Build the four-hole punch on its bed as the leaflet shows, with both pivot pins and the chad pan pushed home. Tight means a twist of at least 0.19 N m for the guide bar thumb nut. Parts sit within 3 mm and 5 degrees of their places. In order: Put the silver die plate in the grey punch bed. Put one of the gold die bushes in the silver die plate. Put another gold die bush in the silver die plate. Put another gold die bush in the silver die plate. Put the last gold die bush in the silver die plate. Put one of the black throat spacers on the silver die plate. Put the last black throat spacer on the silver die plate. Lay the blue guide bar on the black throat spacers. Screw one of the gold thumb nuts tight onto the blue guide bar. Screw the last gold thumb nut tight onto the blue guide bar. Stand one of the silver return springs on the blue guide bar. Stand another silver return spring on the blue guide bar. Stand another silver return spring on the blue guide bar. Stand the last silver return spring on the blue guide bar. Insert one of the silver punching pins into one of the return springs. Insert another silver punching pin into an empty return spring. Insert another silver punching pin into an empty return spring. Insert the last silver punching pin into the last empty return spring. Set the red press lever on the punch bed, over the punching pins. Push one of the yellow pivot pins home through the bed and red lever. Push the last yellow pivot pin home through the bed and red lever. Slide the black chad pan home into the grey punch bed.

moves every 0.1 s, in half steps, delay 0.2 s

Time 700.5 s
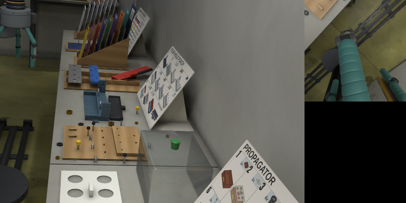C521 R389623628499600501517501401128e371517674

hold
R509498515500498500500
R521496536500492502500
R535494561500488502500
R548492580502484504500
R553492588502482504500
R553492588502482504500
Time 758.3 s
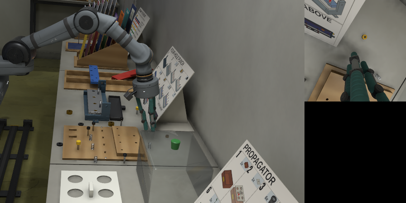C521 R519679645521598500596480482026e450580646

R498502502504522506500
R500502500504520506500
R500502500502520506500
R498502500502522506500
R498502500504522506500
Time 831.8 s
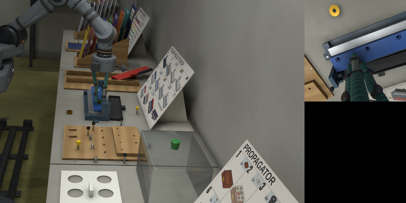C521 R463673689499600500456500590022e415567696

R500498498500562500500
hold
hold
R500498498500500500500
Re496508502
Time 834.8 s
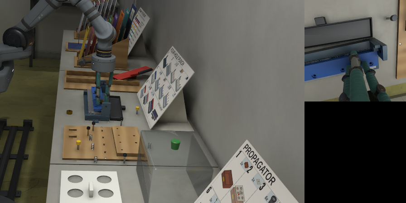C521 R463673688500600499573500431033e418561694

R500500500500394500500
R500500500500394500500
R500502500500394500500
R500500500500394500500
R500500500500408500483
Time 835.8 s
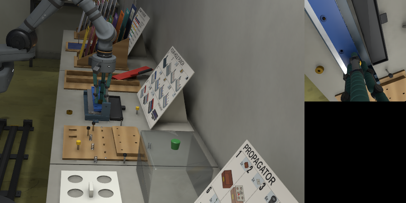C521 R463673689499600500595501531023e420559692

R500498496500608500500
R498498496500608500490
R498498496500608500500
R498498496500608500500
R498498496500608500500
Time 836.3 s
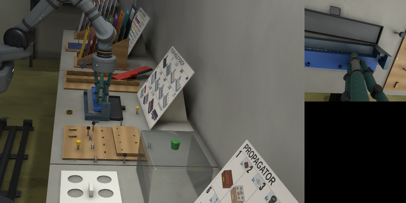C521 R463674689499600500576501435023e418561693

R498498498500608500500
R498498498500608500500e491510507
R498498498500608500500
R498498498500608500500
R498498498500608500500
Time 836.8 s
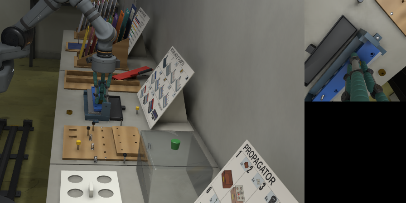C521 R463674689499600500484500401022e417563695

R498498498500606500500
R498498498500606500500
R498498498500608500500
R498498498500608500500
R500498498500606500500
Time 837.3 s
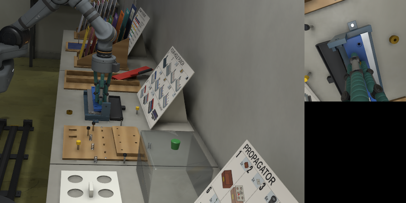C521 R463674688499600500408499462022e416564696

R500498498500608500500
R500498498500608500500e494510504
R500498498500608500500
R500498498500606500500
R500498498500606500500
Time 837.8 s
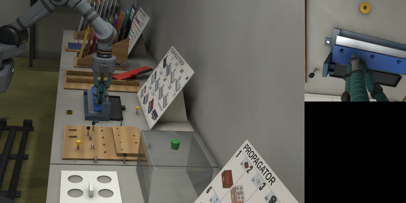C521 R463674688499600500413499550022e415566696

R500498498500608500500
R500498498500606500500
R500498498500598500500
R500498498500562500500
R500498496500522500500
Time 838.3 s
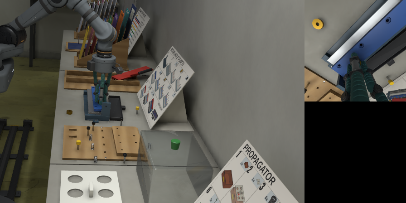C521 R463674689499600500495500600022e414568697

hold
hold
R500500500500500500500
hold
hold
hold
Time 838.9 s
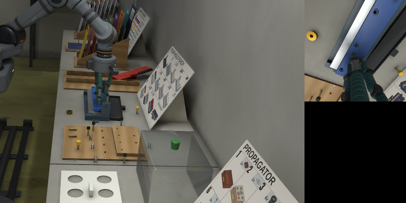C521 R463674689499600500515500599022e414568697

R500498498500454500510
R500498496500408500500
R500498498500392500500
R500500500500392500500
R500500502500392500500
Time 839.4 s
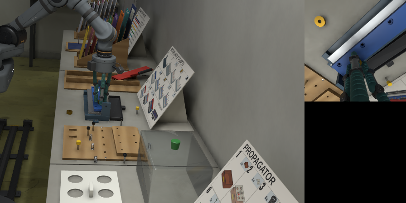C521 R463674688499600500461500592033e415567696

R500500500500394500500
R500500500500394500500
R500500500500394500500
R500500500500394500500
R500500500500392500500
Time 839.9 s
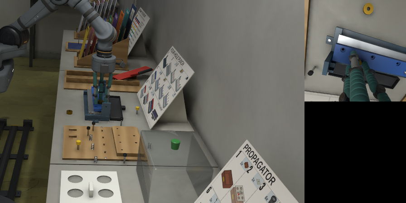C521 R463674688499600499401500516033e416564696

R500500500500392500500
R500500500500394500500e502500498
R500500500500394502500
R498500500500394502500
R500500500500394500500
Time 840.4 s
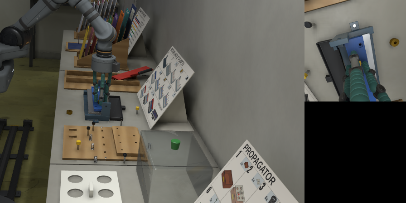C521 R463674688500600499428499431033e416563695

R500500500502394500500
R500500500500392500500
R500500500500392500500
R500500500500394500500
R500500500500394502500
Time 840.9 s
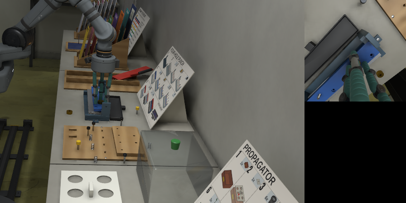C521 R463673688500600500531500405033e418561694

R500500500500394502500
R500500500500394500500
R500502500500392500500e502498498
R500500500500392500500
R500500502500394500500
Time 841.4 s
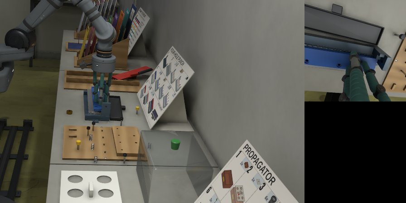C521 R463674688499600500594500466033e419560692

R500500500500394500500
R500500498500392500500
R500500500500408500483
R500500500500484500500
R500500500500564500500
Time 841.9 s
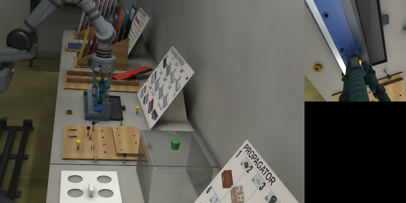C521 R463674688500600500574501567031e420558690

R502500498500600500500
R500500498500610500500
R500500496500608500500e493510511
R500500496500608500500
R498500496500608500490
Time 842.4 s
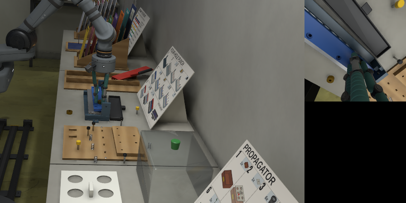C521 R463674689499600500600501491023e419560692

R498500496500606500500
R498500496500608500500
R498500498500608500500
R498500498500606500500
R498500498500606500500
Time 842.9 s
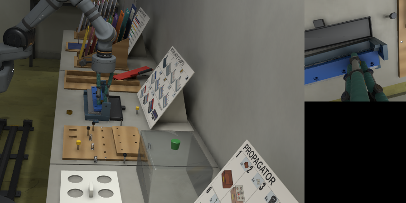C521 R463674689499600500553500415022e418561693

R498498498500608500500
R498498498500606500500
R498498498500606500500
R498498498500608500500
R498498498500606500500e492510505
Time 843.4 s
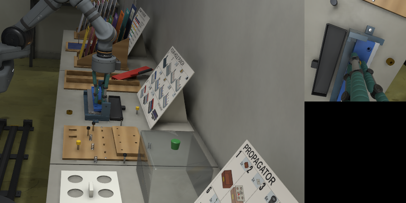C521 R463674689499600500447499415022e417563695

R498498498500606500500
R498498498500608500500
R500498498500608500500
R500498498500606500500
R500498498500606498500
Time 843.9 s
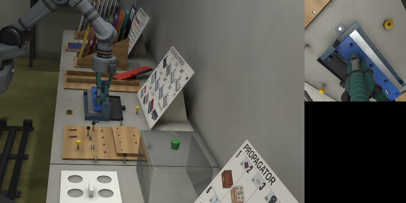C521 R463674688499600500400499501022e416565696

R500498498500608500500
R500498498500606500500
R500498498500606500500
R500498498500608500500
R500498498500608500500
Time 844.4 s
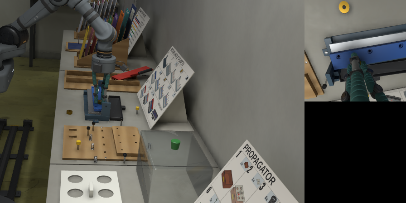C521 R463674689499600500439499579022e415566696

R500498498500598500500e494514504
R500498498500562500500
R500500500500496500500
hold
hold
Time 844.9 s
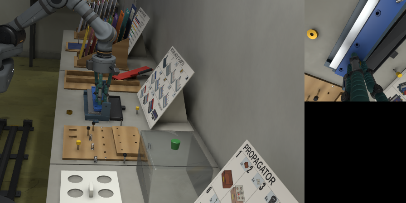C521 R463674689499600500509500600022e414568697

hold
hold
R500500500500504500500
R500500500500506500500
R500500500500506500500
R500500500500506500500
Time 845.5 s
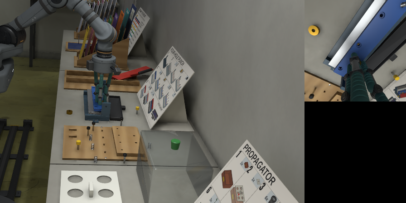C521 R463674689499600500502500600022e414568697

hold
hold
R500500500500502500510
R500500500500502500509
hold
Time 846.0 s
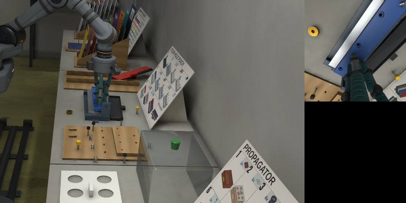C521 R463674689499600500504500600023e414568697

hold
hold
hold
R500500500500476500500
R500500500500432500500
R500500500500402500500
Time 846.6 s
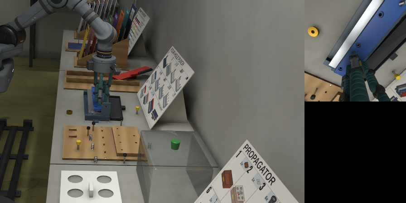C521 R463674689499600500497500600032e414568697

R500500500500392500500
R500500500500390500500
R500500500500392498500
R500500500500392498500
R498500500500392500500
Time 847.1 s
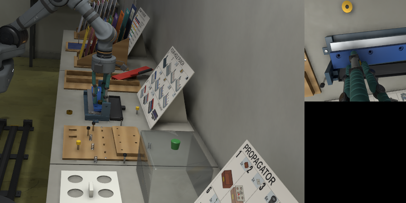C521 R463674689499600500415500552032e415566696

R500500500500392500500
R500500500500392500500
R500500500500390500500
R500500500500390500500
R500500500500392500500
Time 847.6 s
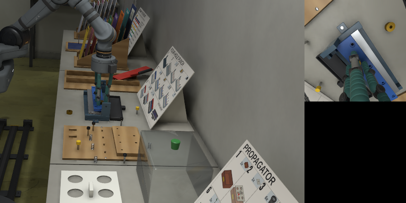C521 R463674689500600500407500463032e416564695

R500500500500392502500
R500500500500416502500
R500500500500460500500
hold
R500500500502500500500
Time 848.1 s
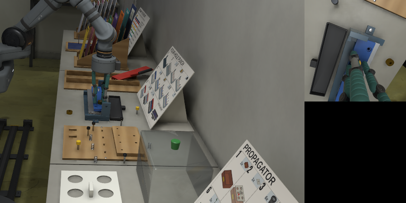C521 R463674689499600500472499404032e418562694

hold
hold
hold
hold
R496472500500496500500
R490448497500490500504
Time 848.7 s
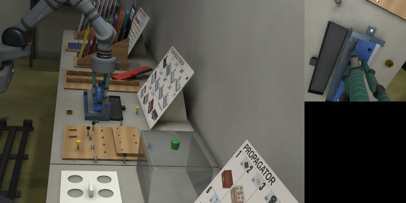C521 R463674689499600500472500404032e418562694

R474460494498480500500
R460490493498468500500
R456510493500462502500
R457516491500462502500
R455516490500462502500e478496502
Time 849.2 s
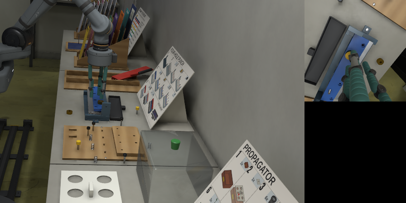C521 R457667687500600500490500400036e410556694

R454516492500462500500
R454516492500462500500
R457516491498462502500
R457516491498462502500
R456516493500462500500
